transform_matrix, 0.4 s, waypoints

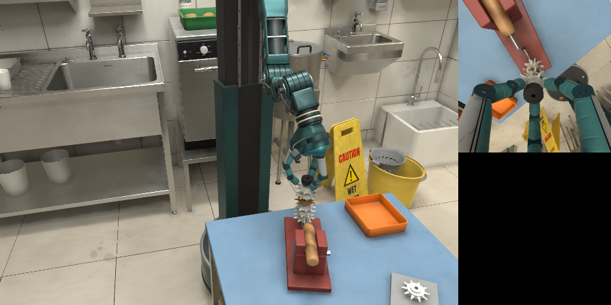R 594 -147 1030, -1 0 -100, -100 -7 1, 36, tips 0 -26 152, 23 13 152, -23 13 152. Base. Camera 1274 -640 1591, -80 33 -50, 39 92 -2
matrix: 0.073 -0.997 -0.008 0.594 -0.997 -0.073 -0.003 -0.147 0.002 0.008 -1.000 1.030; gripper: 0.036; thumb: 0.000 -0.026 0.152; index: 0.023 0.013 0.152; middle: -0.023 0.013 0.152
base: 0.000 0.000 0.000

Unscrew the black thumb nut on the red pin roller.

matrix: -0.108 -0.994 -0.005 0.595 -0.994 0.108 -0.002 -0.146 0.002 0.005 -1.000 1.031; gripper: 0.037; thumb: 0.000 -0.027 0.153; index: 0.023 0.013 0.153; middle: -0.023 0.014 0.152
